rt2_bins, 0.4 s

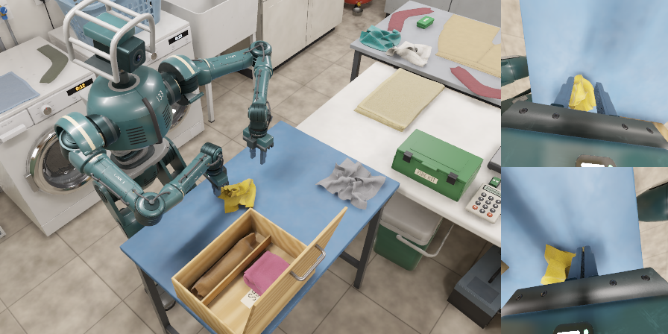R 296 103 838, -1 1 -100, -98 18 1, 3. L 350 279 919, 1 -5 -100, 100 -1 1, 38. Base. Camera 1146 -596 2084, -48 50 -72, 75 66 -4

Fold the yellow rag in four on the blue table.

0 133 122 172 127 130 134 242 128 128 128 128 128 128 166 128 128 128
